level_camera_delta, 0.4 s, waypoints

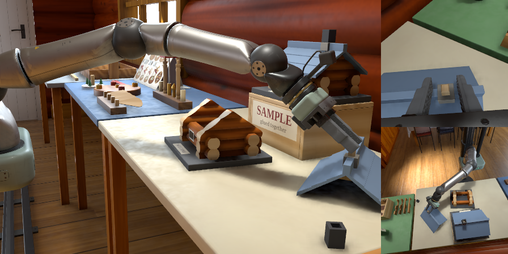R 308 212 709, 68 63 -38, -49 0 -87, 34. Base. Camera 317, 0 25 97, 100 -1 0

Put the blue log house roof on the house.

R499509500 B500500500
